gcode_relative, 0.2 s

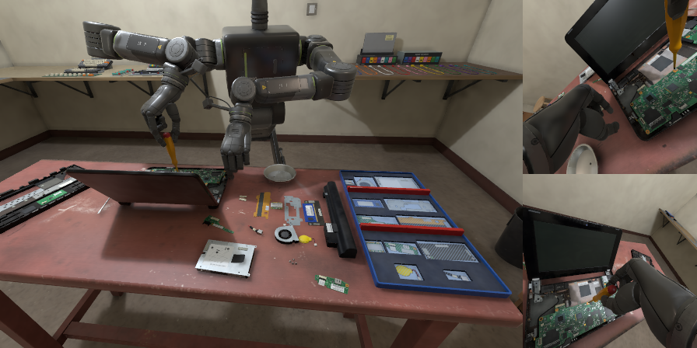R 490 -325 144, 12 4 -99, 57 -82 3, 7, tips 15 31 124, 15 61 126, 7 45 63, -10 43 56, -22 41 51. L 521 -161 44, 0 0 -100, -94 34 0, 9, tips 15 -30 125, 15 -64 126, 6 -43 75, -10 -40 66, -21 -39 60. Base. Camera 1098 -164 399, -83 12 -54, 16 99 -2

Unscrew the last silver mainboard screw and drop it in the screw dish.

T1 G91 G1 X-0.9 Y0.9 Z-0.1 A-0.2 B0.0 C-22.9 S0.0
T2 G91 G1 X0.0 Y0.0 Z0.0 A0.0 B0.0 C0.0 S9.3
